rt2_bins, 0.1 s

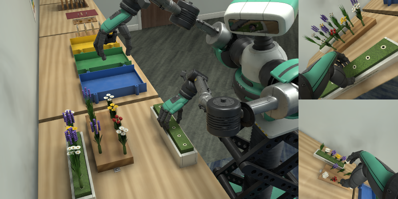R 609 25 445, 0 0 -100, 100 0 0, 62, tips 15 8 124, 24 85 126, 6 85 125, -10 40 66, -22 39 60. L 410 -46 79, 2 2 -100, -100 -6 -2, 46, tips 15 -16 124, 21 -77 125, 4 -77 125, -13 -76 121, -28 -74 109. Base. Camera 679 899 807, -16 -83 -53, -97 22 -5

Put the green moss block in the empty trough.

0 128 128 128 128 128 128 90 128 128 128 128 128 128 128 128 128 128 128 128 128 128 128 128 128 128 128 128 128 174 128 128 128 128 128 128 128 128 128 128 128 128 128 128 128 128 128 128
